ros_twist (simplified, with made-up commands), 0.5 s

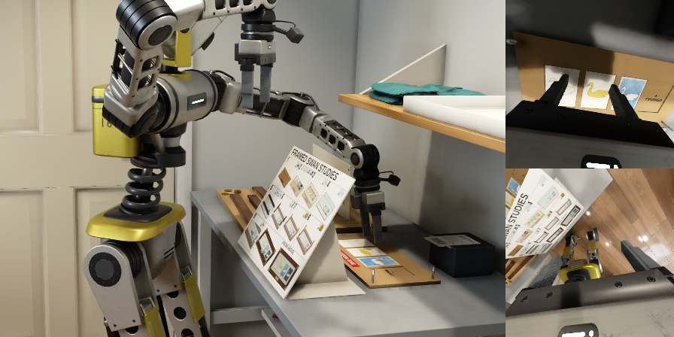R 303 -157 435, 0 0 -100, 0 -100 0, 110. L 498 285 46, 15 -2 -99, 48 -88 9, 75. Base. Camera 743 -1606 600, -29 94 -20, 95 30 3

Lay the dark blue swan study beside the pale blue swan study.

right_twist: {linear: {x: 0.000, y: 0.000, z: 0.000}, angular: {x: 0.00, y: 0.00, z: 0.00}}
right_gripper: {position: 0.110}
left_twist: {linear: {x: -0.110, y: 0.166, z: 0.021}, angular: {x: 0.30, y: -0.65, z: 0.07}}
left_gripper: {position: 0.075}
cmd_vel: {linear: {x: 0.000, y: 0.000}, angular: {z: 0.000}}
